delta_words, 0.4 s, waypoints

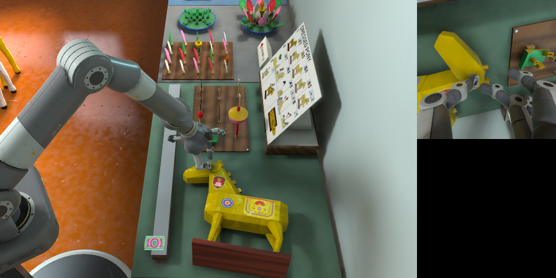R -5 1178 878, 39 92 8, 20 -17 96, 13, tips 0 -41 175, 30 53 178, 0 -4 167, -30 97 176. Base. Camera 1266, -1 78 63, 100 1 0

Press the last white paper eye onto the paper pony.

R right 1 down 6 near 2 tipnear 6 tipleft 2 open 1t500501502i500500499m500500500r500500500 B500500500
